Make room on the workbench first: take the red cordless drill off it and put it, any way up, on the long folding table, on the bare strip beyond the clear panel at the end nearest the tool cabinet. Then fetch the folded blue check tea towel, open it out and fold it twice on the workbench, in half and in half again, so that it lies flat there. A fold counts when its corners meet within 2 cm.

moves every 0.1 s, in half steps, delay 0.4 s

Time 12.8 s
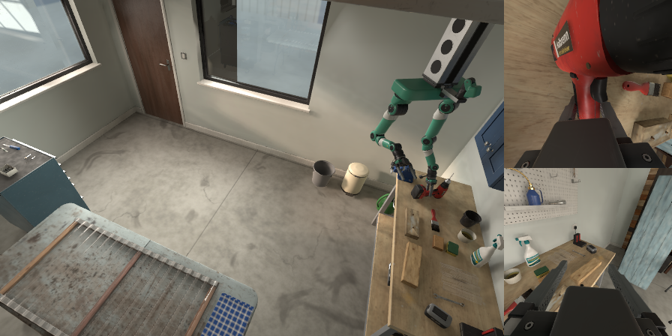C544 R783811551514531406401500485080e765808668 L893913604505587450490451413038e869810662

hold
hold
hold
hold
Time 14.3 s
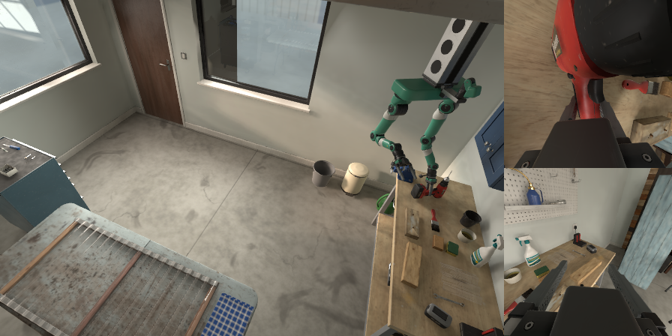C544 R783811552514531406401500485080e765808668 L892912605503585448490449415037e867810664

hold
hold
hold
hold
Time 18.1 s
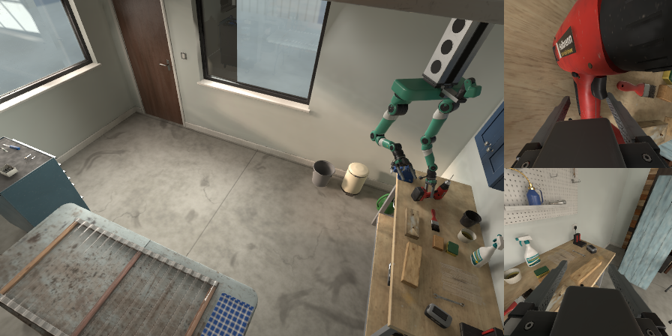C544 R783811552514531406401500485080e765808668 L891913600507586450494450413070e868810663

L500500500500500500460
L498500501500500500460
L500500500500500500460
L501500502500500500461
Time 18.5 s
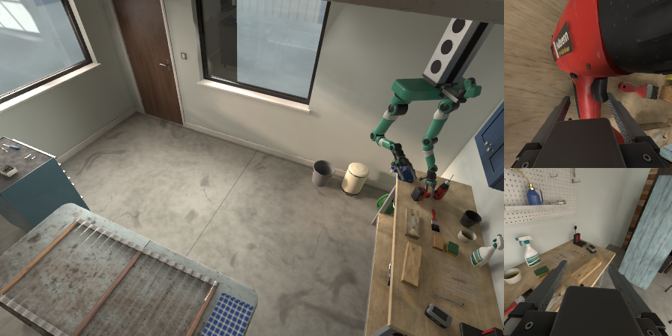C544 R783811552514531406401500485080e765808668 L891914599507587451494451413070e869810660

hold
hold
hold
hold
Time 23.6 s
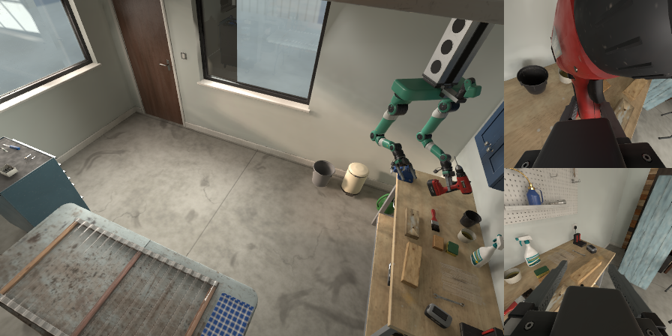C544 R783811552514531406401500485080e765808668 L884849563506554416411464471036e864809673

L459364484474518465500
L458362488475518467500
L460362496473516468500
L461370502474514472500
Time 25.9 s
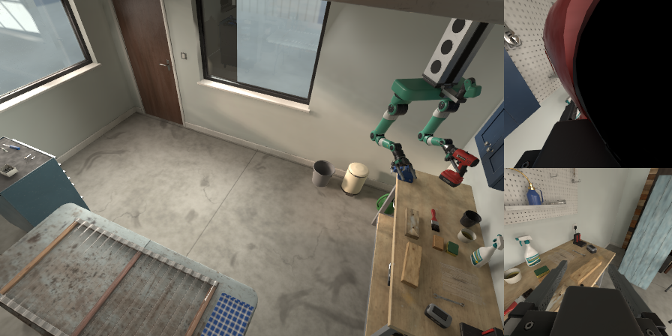C544 R783811552514531406401500485080e765808668 L867796558502519402401512501036e867809674

B502490497
B503485496
L500496500503500503500 B504481494
L499496498 B505476492
B506472491
B506468490
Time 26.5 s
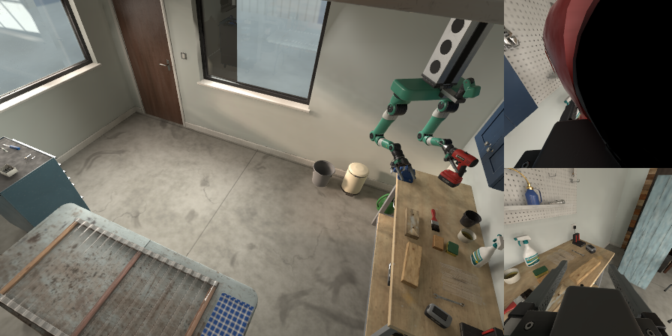C544 R779811551513531406401500486080e762808667 L864796556501519402401512501036e863809672

B507465488
L500496500503500503500 B507461487
L500494500 B508457486
B509453485
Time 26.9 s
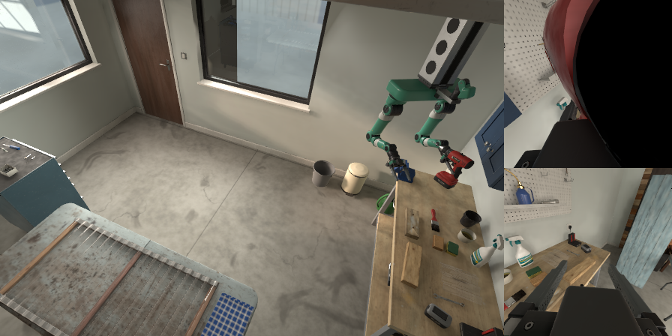C544 R767811548511531406401500488080e751808665 L852796552499520402401511504036e853809667

B510450483
B510447482
L500496500 B510443482
B511440481
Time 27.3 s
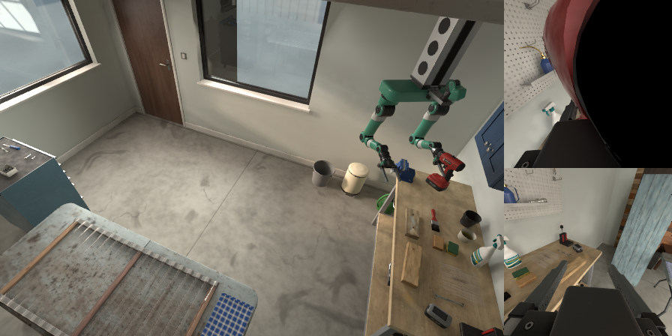C544 R750811545508531405400500491080e739808662 L835796546495520402401511507036e841809661

B512437480
B512435479
B512433478
B513431477
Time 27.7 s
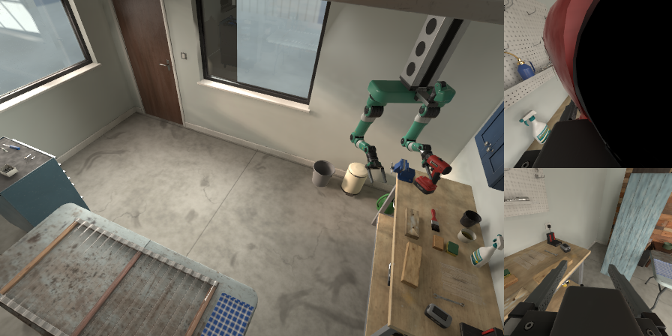C544 R723811542503531405400500496080e719808659 L808796538490520402401510512036e820809653

B513429477
B513427476
B513425476
B514424475
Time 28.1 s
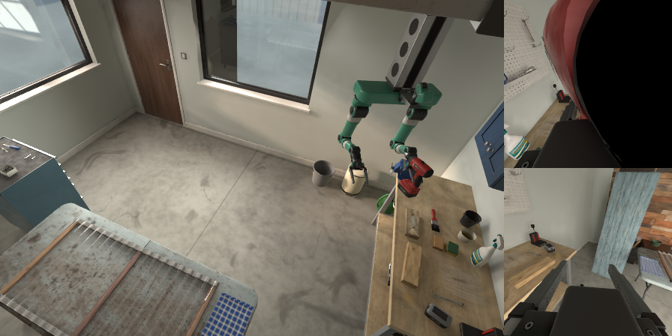C544 R690811539498531405400500502080e693808657 L775796530485520403402510518036e794809644

B514423475
B514423475
B514422475
B514422475
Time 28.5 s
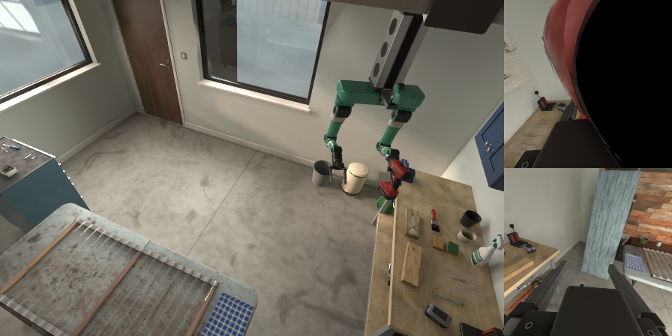C544 R653811539491531405400500509080e664808656 L737796524478520405404510525036e764809636

B514422474
B514422474
B514423475
B514424475
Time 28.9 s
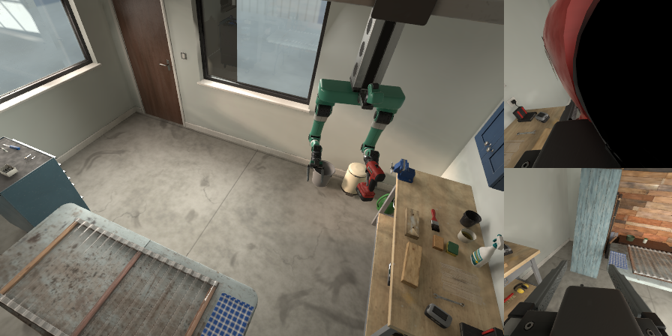C544 R614811541484531406401500516080e633808657 L696796520471520406406511531036e731809630

B514425476
B513426476
B513427476
B513429477
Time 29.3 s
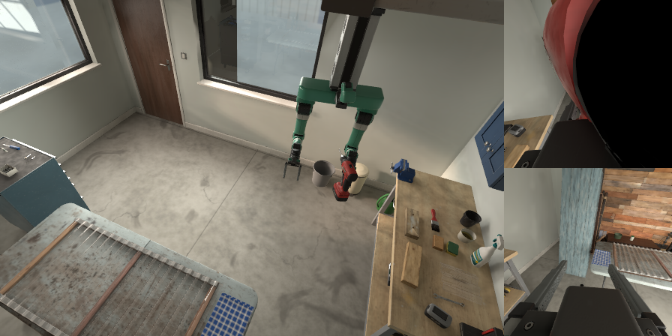C544 R569811547477531408403500525080e595808661 L650796519463520409409510539036e690809626

B513431478
B512433478
B512435479
B512438480
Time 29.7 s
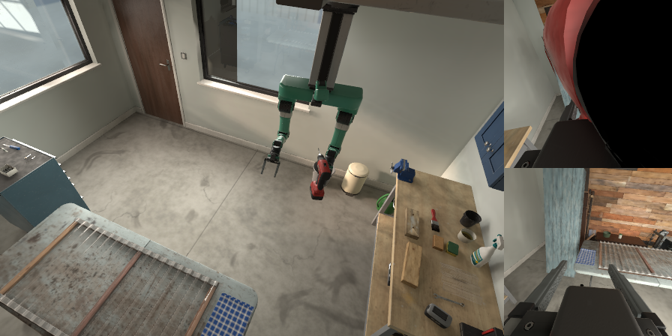C544 R537811554471531410405500531080e573808666 L616796521458520412411510545036e666809625

B511441481
B510444481
B510447482
B509451484
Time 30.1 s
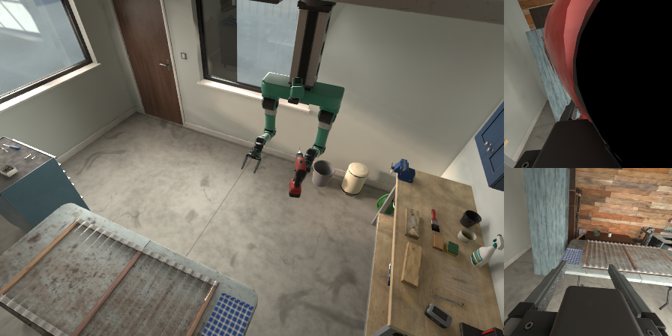C544 R504811563465531412407500537080e547808672 L580796525452520414414510550036e637809626

B509454485
B508458486
B508461488
B507465489
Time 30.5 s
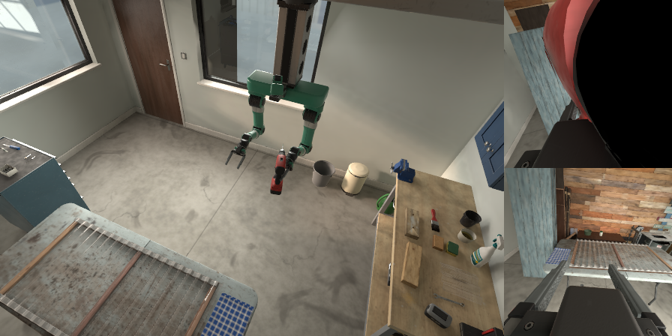C544 R476811572460531414409500542080e525808679 L550796531448520417417510555036e613809628

B506469490
B505474491
B504478493
B503482494
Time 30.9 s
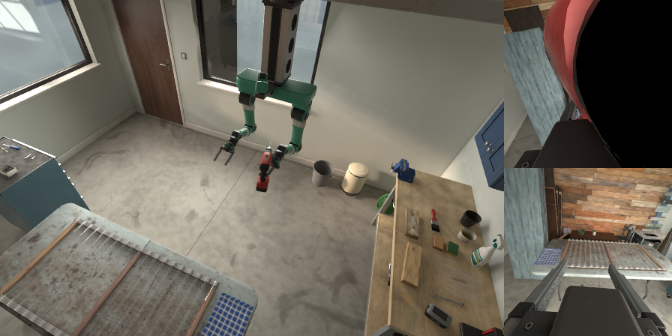C544 R454811581457531415411500546080e506808686 L526796536444520420420510558036e591809631

B503486495
B502491497
B501495499
B501498499
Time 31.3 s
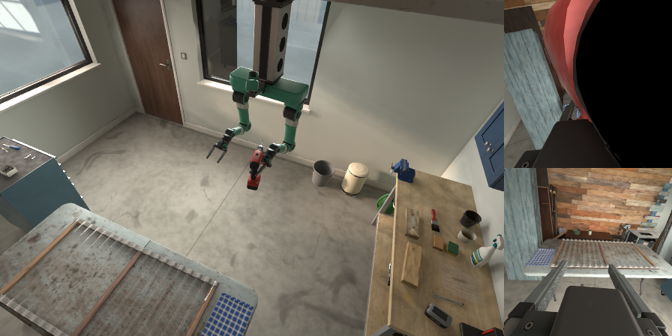C544 R443811586455531416412500547080e499808689 L514796539442520421421510560036e583809632

B503497499
B506495497
B510491496
B513488494
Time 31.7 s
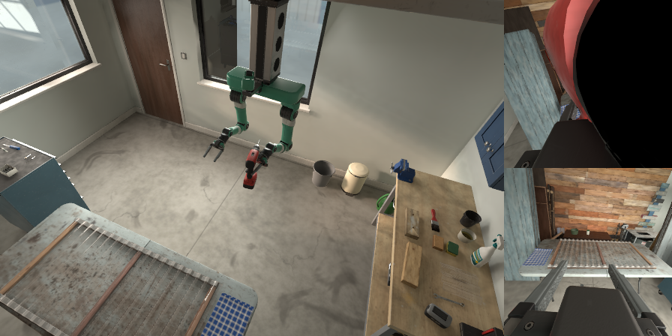C544 R438811588454531417412500548080e495808691 L509796541442520421421510561036e578809633

B517485493
B520483491
B523480490
B526477489
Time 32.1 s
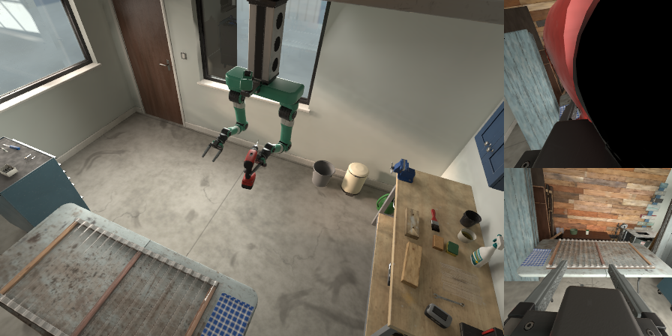C544 R435811588453531417413500549080e492808690 L505796540441520422422510562036e575809632

B529474488
B532472486
B535470485
B537467484
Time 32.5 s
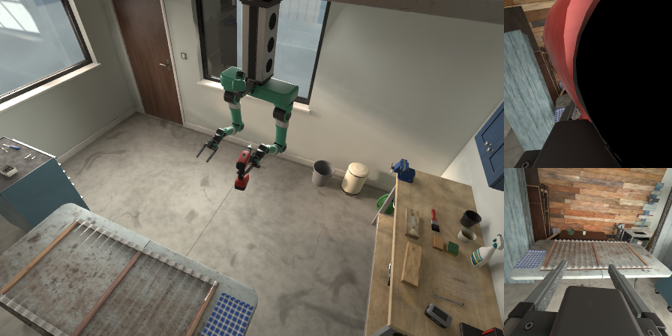C544 R423811586451531418414500551080e483808687 L493796537439520423423510564036e565809627

B540465483
B542462481
B545460480
B547458480
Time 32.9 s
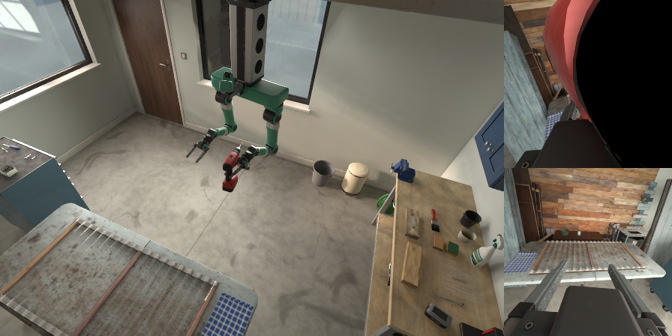C544 R405811585448531420416500554080e469808683 L472796533436520426426510566036e548809620

B549457479
B550455478
B552453477
B553452477
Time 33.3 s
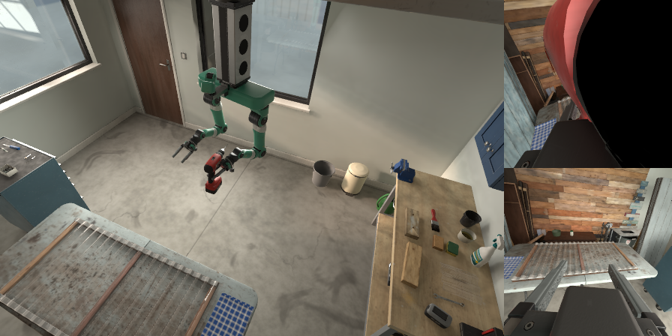C544 R379811584444531423419500559080e448808679 L444796529432520429430510570036e524809612

B555451476
B556450476
B557449475
B558448475
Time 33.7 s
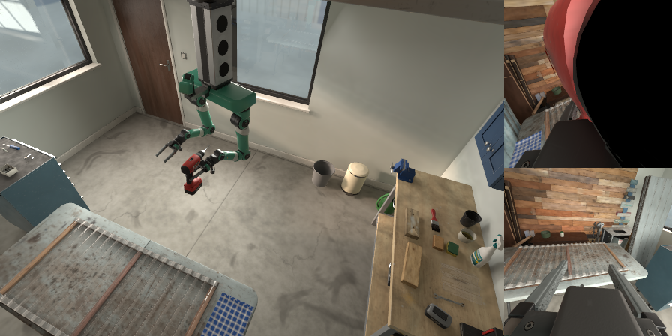C544 R349811585439531427423500564080e424808675 L410796526428520434434510575036e495809603

B558447474
B559447474
B559447474
B559447474
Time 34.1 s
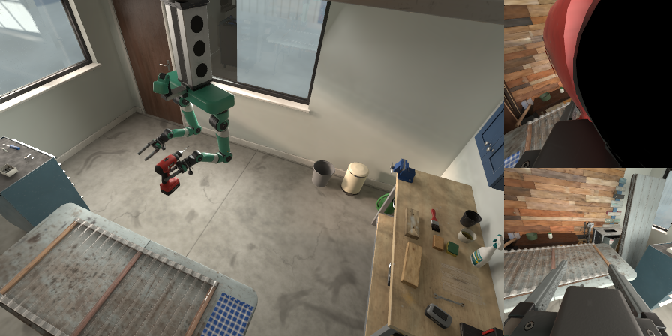C544 R315811588434531431428500569080e396808673 L372796524424520439440510579036e462809596

B559447474
B558448475
B558448475
B557449475
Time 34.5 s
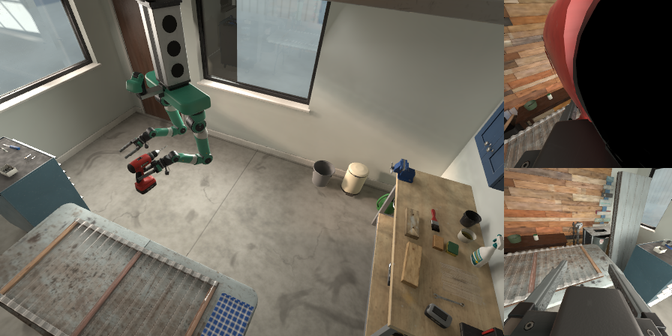C544 R275811595429531437434500575080e360808673 L326796527419520445446511584036e418809590

B556449475
B555451476
B554452477
B552453477
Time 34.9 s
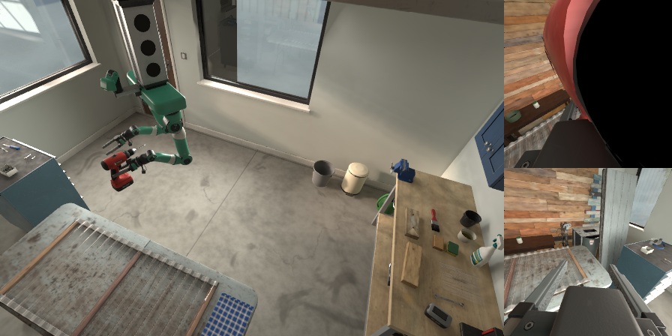C544 R245811602425531442439500579080e338808674 L292796531415520451452511587036e392809588

B550454478
B549456479
B547459480
B545461480
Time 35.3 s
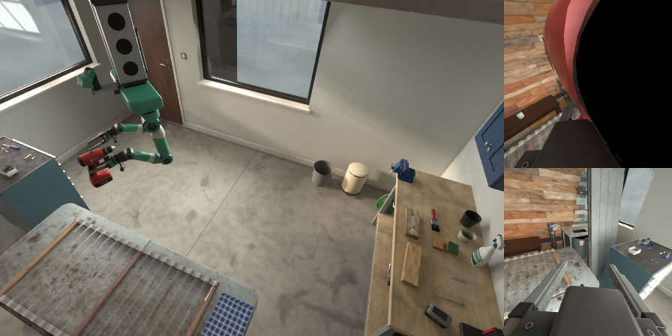C544 R213811613421531447444500583080e311808678 L254796538412520457458511590036e358809588

B542462481
B537461483
B531462484
B528464485
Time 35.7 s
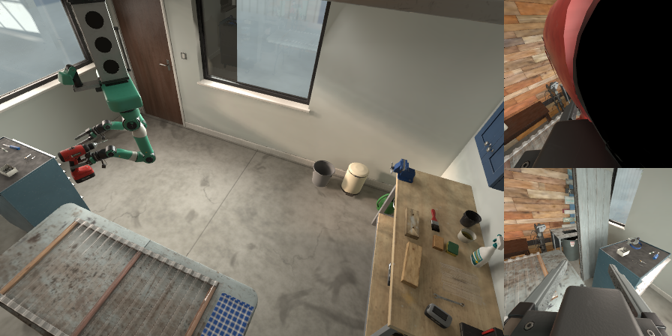C544 R185811624418531452450500586080e287808683 L221796547409520462464510593036e329809591

B526467486
B525470487
B522474489
B520477490
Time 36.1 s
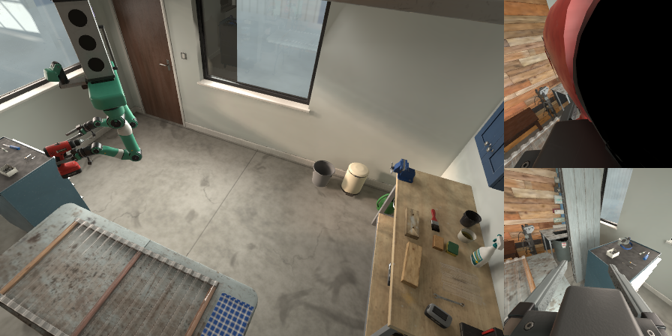C544 R163811636415531457454500589080e268808689 L196796557408520467469510594036e305809595

B517480491
B513485493
B506494494
B501499496
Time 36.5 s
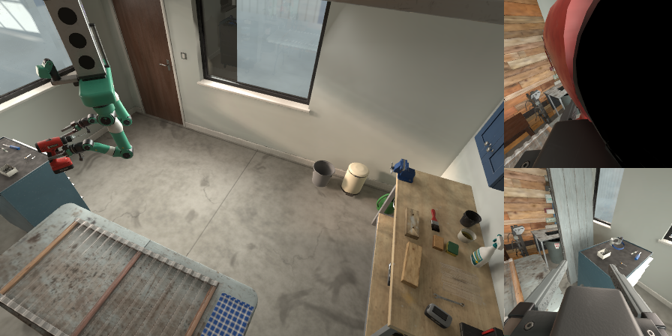C544 R147811648414531460458500591080e252808698 L176796568406520471473510596036e285809602

B499501497
hold
hold
hold
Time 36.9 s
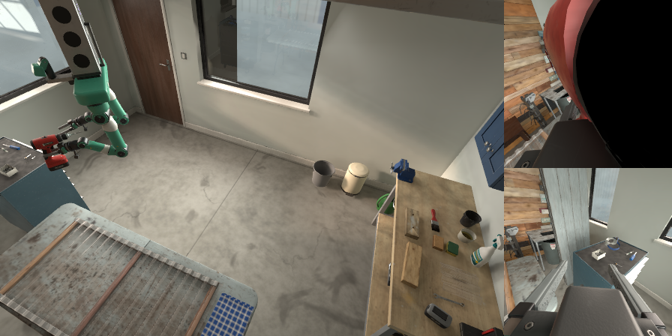C544 R140811653413531462460500591080e248808700 L168796572406520473474510596036e280809603

hold
R499502498 L500498500
R499510498e500512500 L500506500e498512501
R500524500e500524500 L500518500e498524501
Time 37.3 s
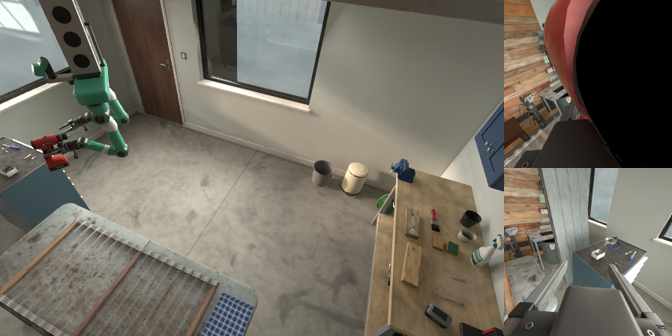C544 R141811653413531462460500592080e249808700 L169796572406520473475510596036e280809603

R500536500e500540500 L500532500e498540499
R498548501e500548500 L500544500e498548501
R498558499e502552499 L499554498e502552499
R498564499e502552501 L499560498e504552501
R499560498e502552501 L499556498e502552501
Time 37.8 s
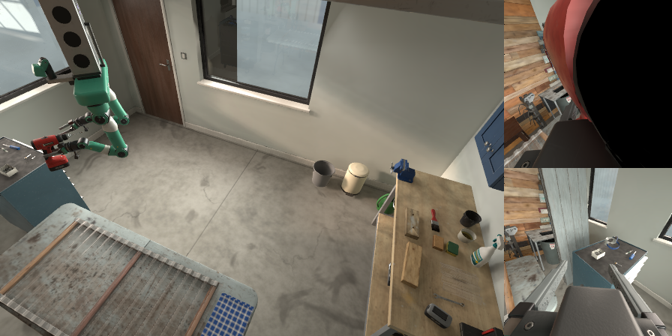C544 R141813653413531462460500592080e249809700 L169797572406520473475510596036e280811603

R500556500e502552501 L500552500e500552500
R500552500e500552500 L500546500e498554499
R500552500e500554500 L500546500e498554499
R499550498e498554501 L500546500e498554499
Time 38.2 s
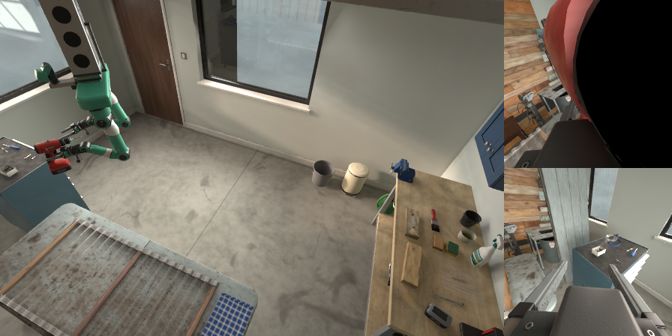C544 R141822653413531462460500592080e249817700 L169806572406520473475510596036e281819603

R499552498e500554500 L500548500e498554499
R498552499e498554501 L500548500e498554499
R498552499e499554498 L500546500e496554499
R498552501e500554500 L499548498e498554499
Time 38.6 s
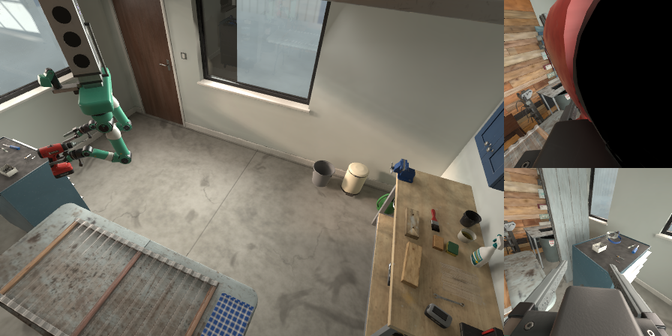C544 R141831653413531462460500592080e249825700 L169815572406520473475510596036e281827603

R500552500e500554500 L499546498e496554499
R500554500e500554500 L499550498e498554499
R499554498e500554500 L500550500e498554499
R498554499e500554500 L500550500e498554499
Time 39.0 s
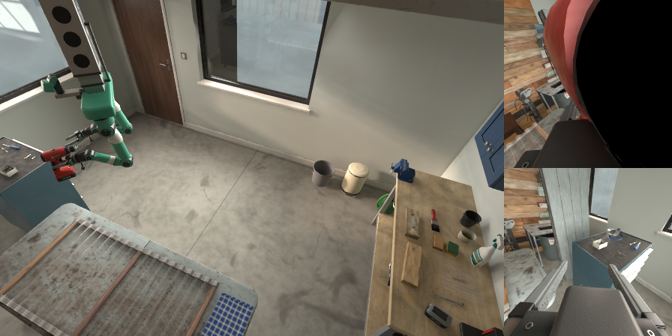C544 R141839653413531462460500592080e249834700 L169824573406520473475510596036e281836603

R498552499e500554500 L500548500e498554499
R498550499e500554500 L500546500e496554499
R499552498e500554500 L499546498e496554499
R499552498e500554500 L498548499e496554499
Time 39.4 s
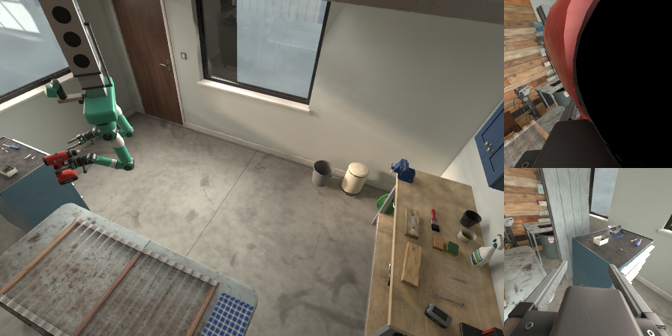C544 R141848653413531462460500592080e249843700 L169833572406520473475510596036e281845603

R500552500e500554500 L498548499e496554499
R500548500e500554500 L500544500e496554499
R500540500e498554499 L500536500e493554498
R499530498e496544499 L500524500e493544498
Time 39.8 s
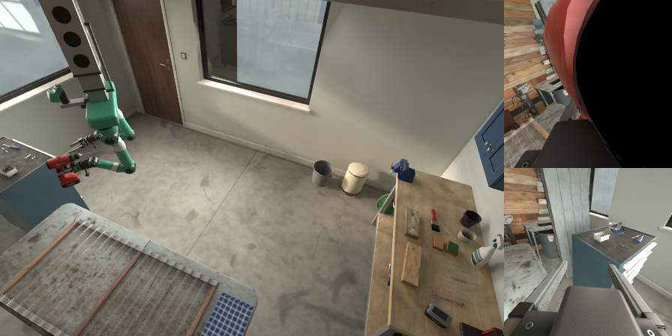C544 R141858653413531462460500592080e249854700 L169842572406520473475510596036e281855603

R498516499e496528499 Le496526499
Re498512499
hold
hold
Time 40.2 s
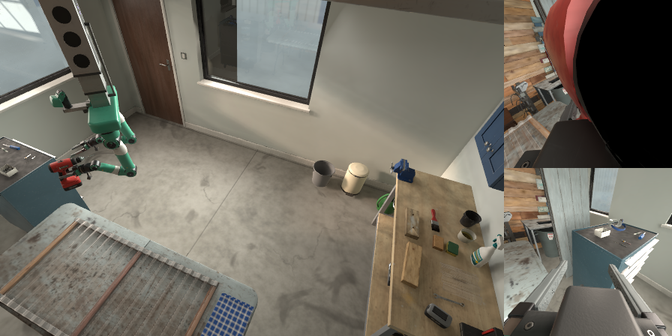C544 R141865653413531462460500592080e249860700 L169850572406520473475510596036e281862603

hold
hold
R499506498 L500502500
R499514498e500512500 L500510500e500512500
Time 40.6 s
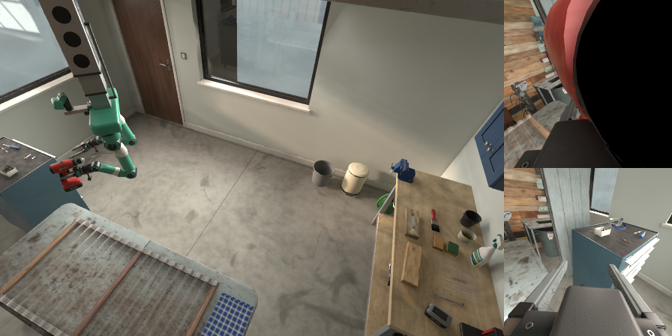C544 R141867653413531462460500592080e249864700 L169851572406520473475510596036e280865603

R499526498e500526500 L500524500e500526500
R500538500e500542500 L500536500e498542501
R498550501e500550500 L499548498e500550500
R498562501e502552501 L499558498e502554501
R499564498e502554501 L499560498e502554501
R499560498e502554501 L500556500e500554500
